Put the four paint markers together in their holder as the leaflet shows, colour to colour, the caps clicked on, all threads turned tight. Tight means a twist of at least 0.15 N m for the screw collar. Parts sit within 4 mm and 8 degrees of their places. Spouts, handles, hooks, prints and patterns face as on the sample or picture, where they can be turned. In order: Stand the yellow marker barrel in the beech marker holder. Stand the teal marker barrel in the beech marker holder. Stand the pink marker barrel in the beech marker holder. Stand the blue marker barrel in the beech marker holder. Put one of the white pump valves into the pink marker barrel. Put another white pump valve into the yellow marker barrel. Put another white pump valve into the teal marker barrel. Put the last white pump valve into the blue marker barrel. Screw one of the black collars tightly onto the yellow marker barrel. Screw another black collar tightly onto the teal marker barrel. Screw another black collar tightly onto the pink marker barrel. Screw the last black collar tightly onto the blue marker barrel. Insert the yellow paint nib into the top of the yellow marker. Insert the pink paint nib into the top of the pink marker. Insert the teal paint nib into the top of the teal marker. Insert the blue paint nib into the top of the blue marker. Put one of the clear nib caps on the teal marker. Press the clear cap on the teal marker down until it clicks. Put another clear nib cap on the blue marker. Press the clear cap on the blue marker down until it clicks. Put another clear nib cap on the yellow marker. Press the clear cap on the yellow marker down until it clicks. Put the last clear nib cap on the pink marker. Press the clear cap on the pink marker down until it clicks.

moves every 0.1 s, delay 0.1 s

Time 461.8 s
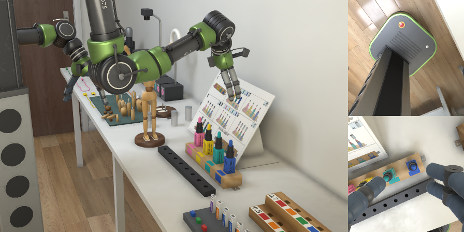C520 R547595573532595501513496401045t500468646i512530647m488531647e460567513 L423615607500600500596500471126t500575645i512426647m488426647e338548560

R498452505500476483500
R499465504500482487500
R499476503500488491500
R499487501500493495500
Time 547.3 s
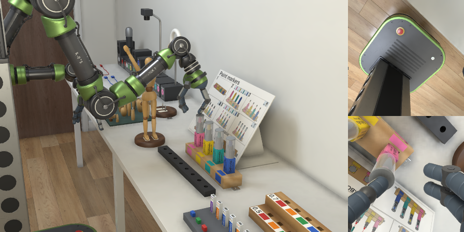C520 R519630624494600502406494534039t500472645i512528646m488527646e437614595 L407668684500600500584500446126t500575645i512426647m488426647e313601663

R498515499t500498501
R498518499t500497502
R498521499
R498525500t500495503
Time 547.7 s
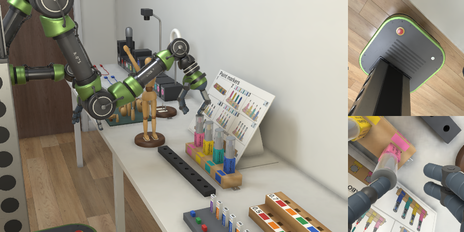C520 R519631624497600502406497534036t500474643i512528646m488527646e436614595 L407668683500600500584500446126t500575645i512426647m488426647e313601663

R498528500
R497528500t500493504
R497527500t500491505
R497521500
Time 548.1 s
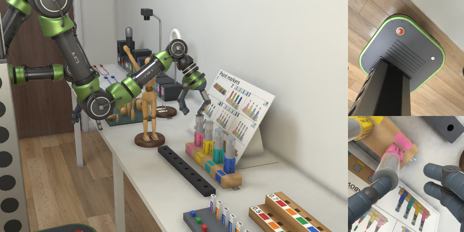C520 R519631624500600501406500534035t500476643i512528646m488527646e435615595 L406668683500600500584500446126t500575645i512426647m488426647e313601663

R497514500t500489506
R498507500t500489506
R498501500t500489505
R499496499t500490504
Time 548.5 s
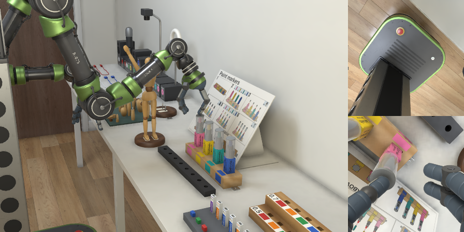C520 R519631624499600501406499534039t500472646i512528646m488527646e435615595 L407668684500600500584500446126t500575645i512426647m488426647e313601663

R499493499
R500493499
Rt500497500
Rt500504497
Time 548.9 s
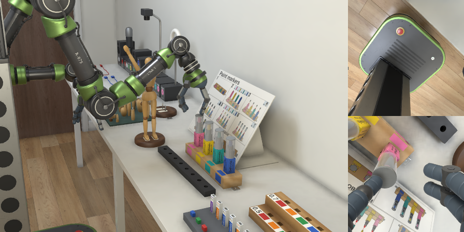C520 R519629624495600502406495534047t500463649i512528646m488527646e437614596 L407668684500600500584500446126t500575645i512426647m488426647e312601663

R499498499t500507497
hold
Rt500503499
R499498500t500502499
R500492500
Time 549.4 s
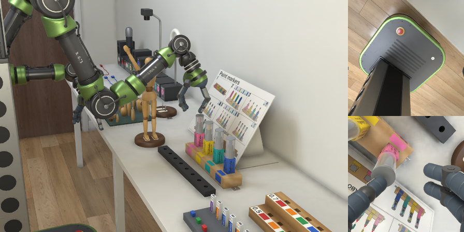C520 R519628624494600502406494534041t500470646i512528646m488527646e438614596 L407668684500600500584500446126t500575645i512426647m488426647e313601663

R501484500500500499500
R505473500
R510464499499500498500
R517455500499500497500
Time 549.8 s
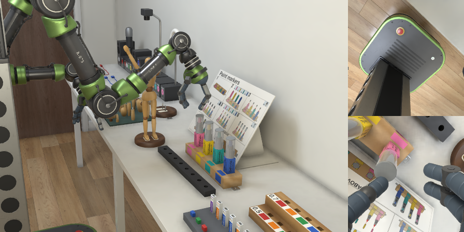C520 R519624624495600502406494534039t500471645i512528646m488527646e440613597 L407668684500600500584500446126t500575645i512426647m488426647e313601663

R522451500499500497500
R523453500499500497500
R522459499499500497500
R517469499
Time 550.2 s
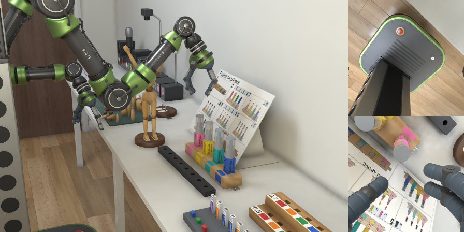C520 R527608624498600501406498534039t500471645i512528646m488527646e452606602 L407668684500600500584500446126t500575645i512426647m488426647e313601663

R512477499
hold
hold
R500498500
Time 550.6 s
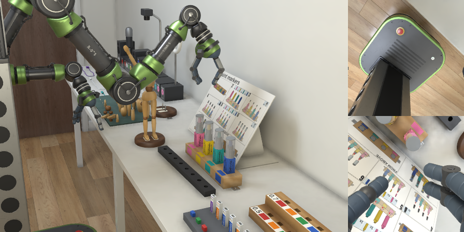C520 R531601624500600500406499534039t500471645i512528646m488527646e456603603 L407668684500600500584500446126t500575645i512426647m488426647e312601663

hold
hold
hold
hold
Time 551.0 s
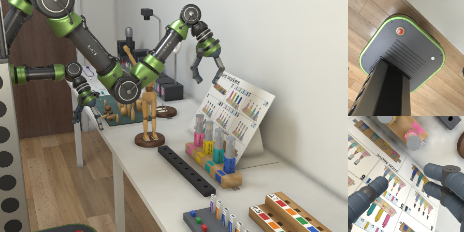C520 R531601624500600500406499534039t500471645i512528646m488527646e457603603 L407668684500600500584500446126t500575645i512426647m488426647e312601663

hold
hold
hold
hold
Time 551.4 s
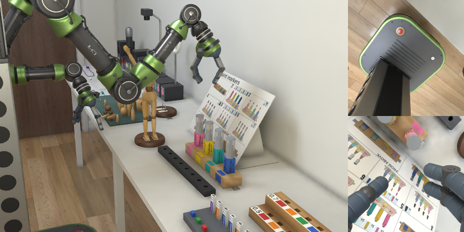C520 R531601624500600500406500534039t500471645i512528646m488527646e457603603 L407668684500600500584500446126t500575645i512426647m488426647e312601663

done
